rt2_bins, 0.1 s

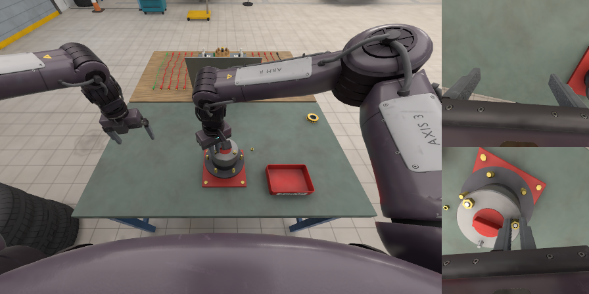R 459 24 183, -1 -1 -100, -52 85 0, 12. L 494 322 216, 0 0 -100, 18 -98 0, 110. Base. Head 0 55. Camera 129 2 685, 57 0 -82, 0 -100 0

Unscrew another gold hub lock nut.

0 128 128 128 129 128 171 255 128 128 128 128 128 128 0 128 128 128 128 128
